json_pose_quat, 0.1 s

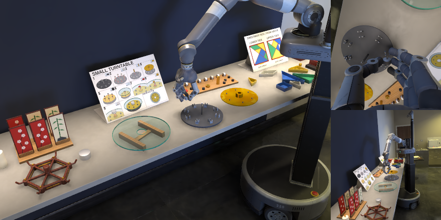R 594 389 125, 0 -1 -100, 99 -13 0, 19, tips 0 -19 174, 30 16 177, 0 23 179, -30 16 177. Base. Camera 79 1804 972, 35 -77 -53, -92 -40 -4
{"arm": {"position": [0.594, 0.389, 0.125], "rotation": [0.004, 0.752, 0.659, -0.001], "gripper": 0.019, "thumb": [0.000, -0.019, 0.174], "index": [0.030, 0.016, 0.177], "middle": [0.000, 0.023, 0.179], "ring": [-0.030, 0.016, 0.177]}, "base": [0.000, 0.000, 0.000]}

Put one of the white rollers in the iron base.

{"arm": {"position": [0.550, 0.434, 0.122], "rotation": [0.000, 0.717, 0.697, 0.001], "gripper": 0.004, "thumb": [0.000, -0.014, 0.173], "index": [0.030, 0.015, 0.177], "middle": [0.000, 0.013, 0.176], "ring": [-0.030, 0.015, 0.177]}}
